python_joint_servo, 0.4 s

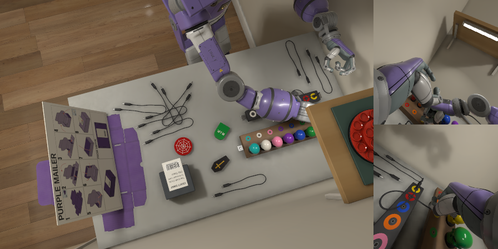R joints 81 7 -70 53 78 -47 -34, 583 93 49, 3 8 -100, 38 92 9, 0, tips 35 65 102, 21 42 64, 5 40 64, -10 37 58. L joints 15 32 -3 122 41 -22 61, 510 163 236, 52 -81 -25, -84 -45 -28, 10, tips 18 -29 106, 17 -65 108, 7 -44 74, -10 -40 66. Torso joints 467. Base. Camera 522 -535 1181, -19 14 -97, 58 81 1
right.servo_j([1.407, 0.115, -1.216, 0.934, 1.365, -0.812, -0.594])
right.gripper.move(0.000)
right.move_thumb(0.035, 0.065, 0.102)
right.move_index(0.021, 0.042, 0.064)
right.move_middle(0.005, 0.040, 0.064)
right.move_ring(-0.010, 0.037, 0.058)
left.servo_j([0.270, 0.562, -0.045, 2.131, 0.713, -0.377, 1.065])
left.gripper.move(0.010)
left.move_thumb(0.018, -0.029, 0.106)
left.move_index(0.017, -0.065, 0.108)
left.move_middle(0.007, -0.044, 0.074)
left.move_ring(-0.010, -0.040, 0.066)
torso.move(0.467)
base.move(0.000, 0.000, 0.000)

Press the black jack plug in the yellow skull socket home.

right.servo_j([1.374, 0.081, -1.202, 0.852, 1.380, -0.780, -0.675])
right.move_index(0.021, 0.042, 0.065)
right.move_middle(0.005, 0.040, 0.065)
right.move_ring(-0.010, 0.038, 0.059)
left.servo_j([0.272, 0.563, -0.046, 2.128, 0.715, -0.376, 1.065])
left.gripper.move(0.011)
left.move_ring(-0.010, -0.040, 0.065)
